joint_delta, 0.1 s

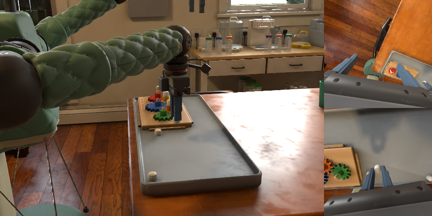R joints -26 97 34 132 99 -92 45, 520 -452 99, 0 -1 -100, 1 -100 1, 19. L joints 118 31 -92 88 -67 103 -121, 786 88 367, 0 0 -100, 0 -100 0, 110. Torso joints 443. Camera 253 -1308 420, 24 92 -32, 96 -26 -3

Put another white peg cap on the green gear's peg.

R482575506522537565556481
